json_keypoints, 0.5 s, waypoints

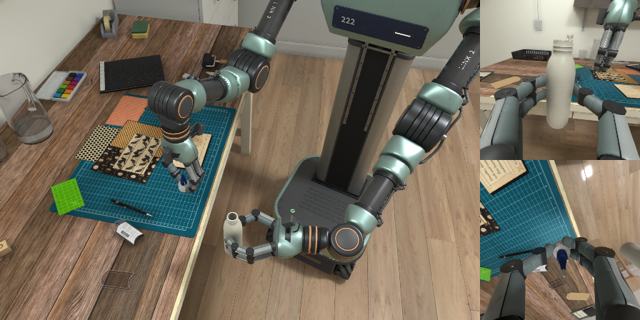R 619 -268 125, 6 4 -100, 5 100 5, 15, tips 0 -17 144, 12 11 145, -12 20 147. L 683 -91 121, 37 -93 -7, -93 -37 0, 32, tips 0 24 145, 12 -25 146, -12 -25 146. Camera 1040 124 833, -58 -33 -75, -49 87 0
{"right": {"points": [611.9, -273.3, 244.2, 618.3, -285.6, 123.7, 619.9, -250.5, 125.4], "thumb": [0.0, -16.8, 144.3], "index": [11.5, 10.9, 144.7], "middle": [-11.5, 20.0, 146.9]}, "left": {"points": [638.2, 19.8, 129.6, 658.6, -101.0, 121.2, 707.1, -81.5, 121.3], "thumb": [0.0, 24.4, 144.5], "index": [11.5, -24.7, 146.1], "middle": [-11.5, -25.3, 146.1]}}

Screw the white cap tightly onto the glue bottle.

{"right": {"points": [623.8, -221.1, 304.4, 649.5, -216.5, 186.8, 639.6, -198.9, 187.1], "thumb": [0.0, 4.2, 134.3], "index": [11.5, 2.9, 141.7], "middle": [-11.5, -4.3, 136.7]}, "left": {"points": [638.0, 19.8, 129.9, 665.0, -98.3, 121.6, 700.1, -84.2, 121.7], "thumb": [0.0, -8.6, 128.5], "index": [11.5, 3.1, 135.3], "middle": [-11.5, 3.4, 135.3]}}
